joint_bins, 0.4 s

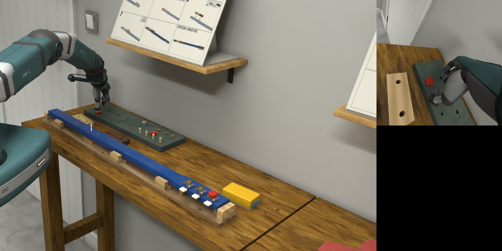R joints -94 74 44 26 0, -7 778 914, 0 -1 -100, -7 100 -1, 18, tips 17 24 107, 17 71 107, 6 43 74. Torso joints 709. Base. Camera 692 -701 1547, -21 89 -39, 97 25 5

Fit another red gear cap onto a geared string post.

128 129 126 128 128 49 128 128 128 128 128 128 128 128 128 128 128 128 128
